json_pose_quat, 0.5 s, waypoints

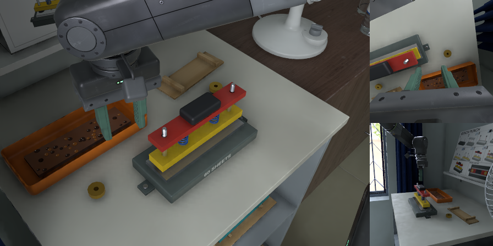R 553 182 145, 0 -1 -100, 49 87 -1, 44. Camera 273 478 576, 34 -59 -73, -85 -53 3
{"arm": {"position": [0.553, 0.182, 0.145], "rotation": [0.000, -0.254, -0.967, 0.004], "gripper": 0.044}}

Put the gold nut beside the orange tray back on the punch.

{"arm": {"position": [0.581, 0.234, 0.069], "rotation": [0.000, 0.213, -0.977, 0.001]}}
